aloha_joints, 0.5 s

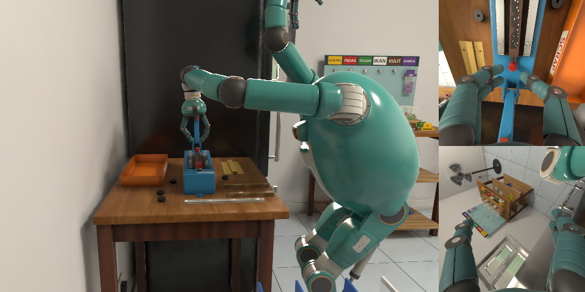R joints 160 -4 41 79 2 115 26, 119 -243 624, -49 -50 -71, 70 26 -66, 126, tips 0 -75 146, 12 74 147, -12 74 147. L joints 116 34 -67 70 -84 100 71, 552 5 136, -8 -1 -100, 99 15 -8, 26, tips 0 22 146, 12 -21 147, -12 -21 147. Torso joints 393. Base. Camera 386 1253 381, 6 -97 -21, -100 -7 1
[2.026, 0.586, -1.176, 1.215, -1.470, 1.752, 1.236, 0.21, 0.000, 0.022, 0.146, 0.012, -0.021, 0.147, -0.012, -0.021, 0.147, 2.790, -0.073, 0.724, 1.380, 0.040, 2.007, 0.448, 1.00, 0.000, -0.075, 0.146, 0.012, 0.074, 0.147, -0.012, 0.074, 0.147, 0.393, 0.000, 0.000, 0.000]

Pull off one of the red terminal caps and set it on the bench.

[1.965, 0.580, -1.200, 1.234, -1.503, 1.697, 1.235, 0.11, 0.000, 0.016, 0.146, 0.012, -0.015, 0.147, -0.012, -0.015, 0.147, 2.790, -0.073, 0.724, 1.380, 0.040, 2.007, 0.447, 1.00, 0.000, -0.075, 0.146, 0.012, 0.074, 0.147, -0.012, 0.074, 0.147, 0.393, 0.000, 0.000, 0.000]
